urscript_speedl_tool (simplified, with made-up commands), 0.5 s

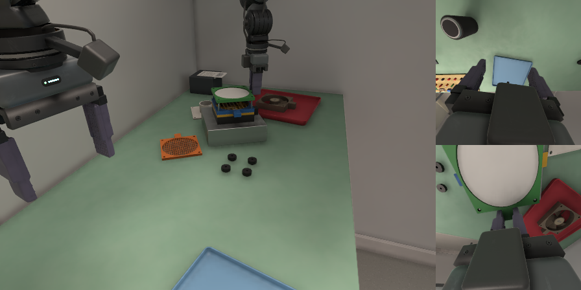R 119 303 901, 0 100 0, -16 0 99, 21. L -186 185 281, 0 100 0, 53 0 85, 94. Base. Camera 453, -1 50 87, 100 2 0

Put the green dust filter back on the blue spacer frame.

right: speedl(in_tool([0.000, 0.000, 0.018, 0.00, 0.00, 0.00]), a=5)
right: rq_move(254)
left: speedl(in_tool([0.000, 0.000, 0.000, 0.00, 0.00, 0.00]), a=5)
left: rq_move(0)
set_base([0.000, 0.000, 0.000])
